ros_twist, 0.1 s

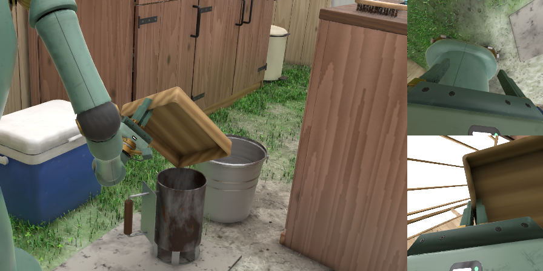R 356 -515 552, 45 -55 70, 23 -68 -69, 8. L 266 -49 482, -21 0 -98, 0 -100 0, 110. Camera -967 -278 1022, 89 -27 -38, -26 -96 8

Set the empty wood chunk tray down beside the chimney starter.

right_twist: {linear: {x: 0.029, y: -0.015, z: 0.032}, angular: {x: 0.07, y: 0.16, z: 0.00}}
right_gripper: {position: 0.000}
left_twist: {linear: {x: 0.000, y: 0.000, z: 0.000}, angular: {x: 0.00, y: 0.00, z: 0.00}}
left_gripper: {position: 0.110}
